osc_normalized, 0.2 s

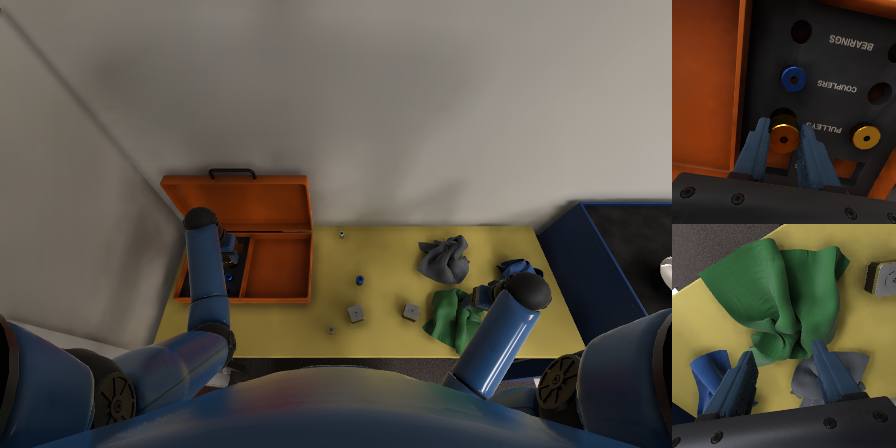R 316 -387 132, 14 -4 -99, 29 96 0, 58. L 494 348 63, 0 0 -100, 0 100 0, 31. Base. Head 0 57. Camera 100 0 887, 54 0 -84, 0 -100 0

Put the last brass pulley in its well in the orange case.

[0.000, 0.000, 0.000, 0.000, 0.000, 0.000, -0.24, -0.002, 0.000, -0.040, 0.000, 0.000, 0.000, 0.47, 0.000, 0.000, 0.000, 0.000, 0.000]
